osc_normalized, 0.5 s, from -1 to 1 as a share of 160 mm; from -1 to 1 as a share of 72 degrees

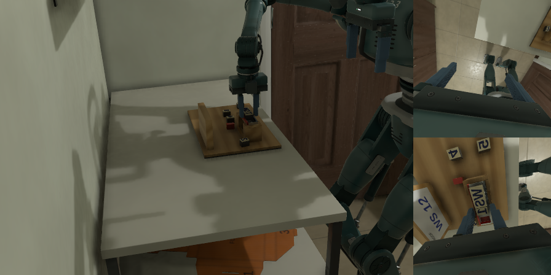R 459 -121 91, 0 0 -100, -100 2 0, 35. L 310 278 348, 0 0 -100, 0 -100 0, 110. Base. Camera 811 1127 618, -15 -89 -42, -98 19 -6

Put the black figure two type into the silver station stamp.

[0.054, 0.090, 0.262, 0.007, 0.001, 0.343, 0.46, 0.000, 0.000, 0.000, 0.000, 0.000, 0.000, -1.00, 0.000, 0.000, 0.000]
